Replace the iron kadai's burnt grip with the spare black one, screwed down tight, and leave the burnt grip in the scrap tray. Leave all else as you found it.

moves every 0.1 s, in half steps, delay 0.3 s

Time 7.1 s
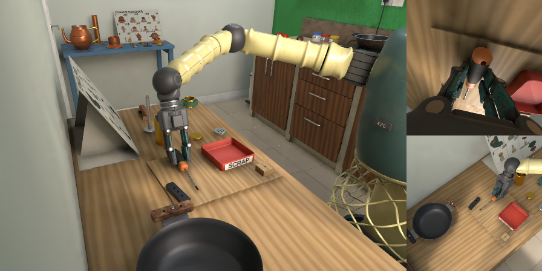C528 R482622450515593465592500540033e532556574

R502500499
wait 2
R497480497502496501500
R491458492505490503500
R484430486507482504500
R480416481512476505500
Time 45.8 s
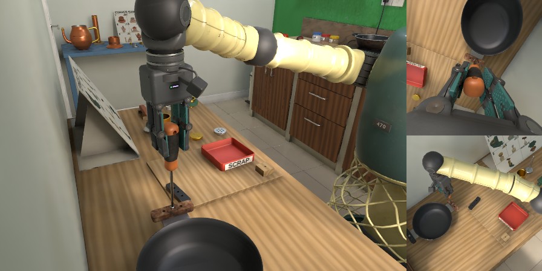C528 R484570379500600500416500445031e541546479

R498498499500594500500
R499498498501596502500
R498498499501596502500
R498498501499594502500
R499500502499594502500
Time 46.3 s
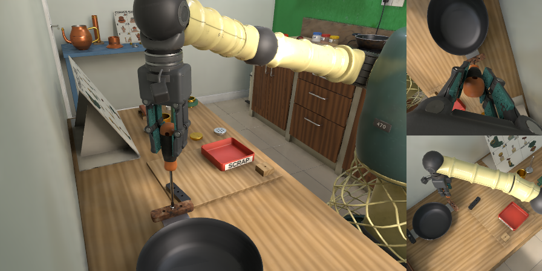C528 R484570379501600500407501538031e541546479

R498500501501594502500
R498500501500594500500e502504493
R501498498501594502500
R498500501501594502500
R499498504499594502500
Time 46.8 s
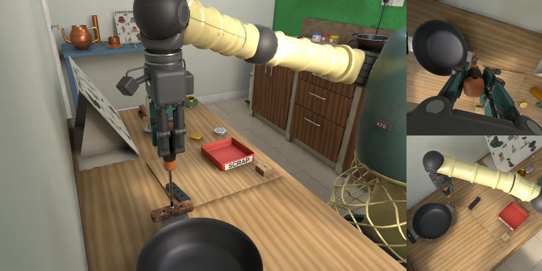C528 R483570379500600500471500596031e541545479

R501500504499594502500
R499500502500596500500
R500498500500596500500
R502498499501590502500
R503500503499572502500
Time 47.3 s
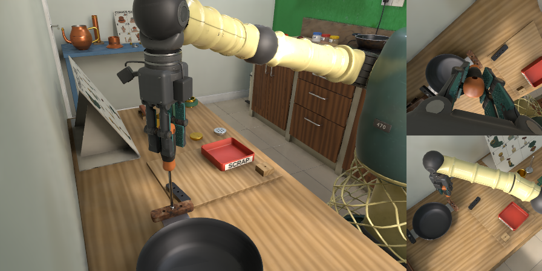C528 R483570379499600500555500584031e541545480

R499502504498548501500
R499506502
R501506496502498499500e501514496
R503506497501480502500e497508497
R501504498500462500500
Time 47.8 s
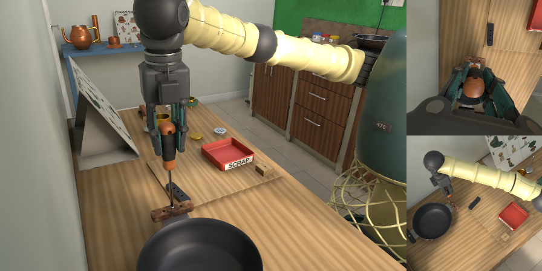C528 R483570380499600500595501530031e541544481

R498504501499438498500
R497504497501416498500
R501504496502406499500
R501504498500406500500
R499504498499406498500
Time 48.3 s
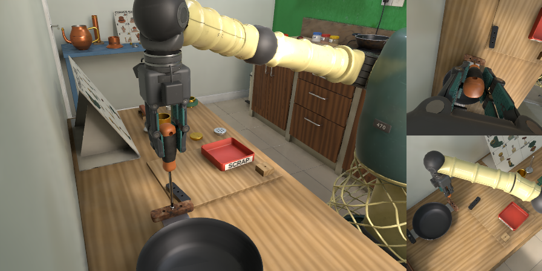C528 R483570380500600499590500544031e541545480

R499504498499404498500
R501504498500404500500
R503504497500404500500
R499504498499404498500
R501504498499404498500
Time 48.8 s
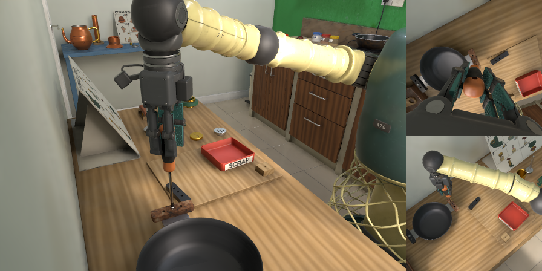C528 R483570379500600500518500598031e542545478

R502504501498404499500e488510510
R502504501498404499500
R498504501499404496500
R502504499499404498500
R502504499499404498500
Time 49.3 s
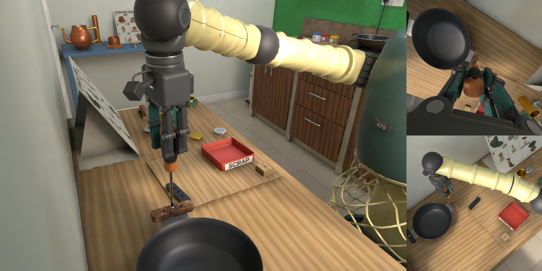C528 R484570378500600501443499582031e541546479

R502504499499404498500
R500504500499404496500
R502504499499404498500
R502504501499404498500
R501504502499404498500
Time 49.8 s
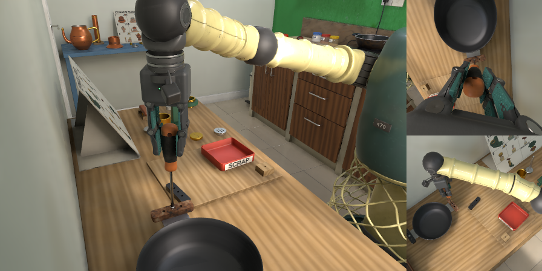C528 R484570379500600501400500500031e541546479

R499504502499404496500
R497504503499404496500e496510501
R499504502499404498500
R499504502499404498500
R501504498502404499500
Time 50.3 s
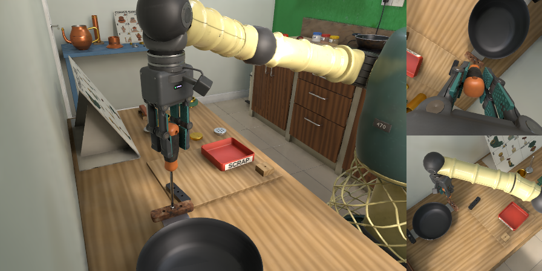C528 R484570380500600500436500423031e540546481

R499504498502408499500
R498504501499426498500
R498504501499450498500
R500504500500474500500
R500504500500490500500
